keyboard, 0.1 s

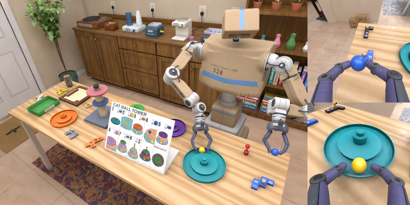R 201 964 874, -4 61 -79, -100 0 4, 52, tips 0 -35 146, 0 34 147. L 515 840 717, -28 64 -72, -93 0 36, 29, tips 0 22 145, 0 -23 146. Base. Camera 1754, -5 58 81, 100 8 0

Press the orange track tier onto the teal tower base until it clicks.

R> a3 r13 w9 z5 thumb 0 -2 0 index 0 2 -1 L> x15
